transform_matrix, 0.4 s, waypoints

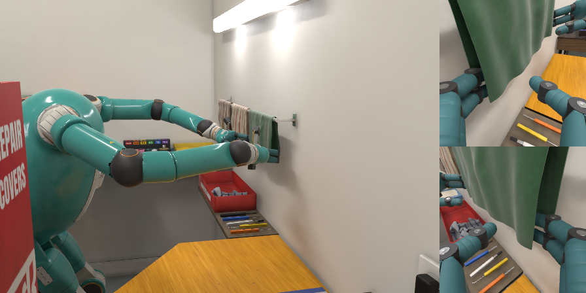R 686 -227 1000, 56 80 -21, 82 -58 -1, 40, tips 0 -29 145, 12 28 147, -12 28 147. L 676 -24 988, 56 -80 -22, -83 -53 -18, 40, tips 0 30 145, 12 -28 146, -12 -28 146. Base. Camera 311 -1525 1276, 17 97 -18, 99 -17 0
right matrix: 0.131 0.818 0.561 0.686 0.162 -0.575 0.802 -0.227 0.978 -0.014 -0.208 1.000; gripper: 0.040; thumb: 0.000 -0.029 0.145; index: 0.012 0.028 0.147; middle: -0.012 0.028 0.147
left matrix: -0.030 -0.830 0.557 0.676 -0.278 -0.529 -0.802 -0.024 0.960 -0.179 -0.215 0.988; gripper: 0.040; thumb: 0.000 0.030 0.145; index: 0.012 -0.028 0.146; middle: -0.012 -0.028 0.146
base: 0.000 0.000 0.000

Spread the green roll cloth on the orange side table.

right index: 0.012 0.028 0.146; middle: -0.012 0.028 0.146
left matrix: -0.003 -0.830 0.557 0.677 -0.264 -0.537 -0.801 -0.024 0.965 -0.150 -0.217 0.990; thumb: 0.000 0.029 0.145
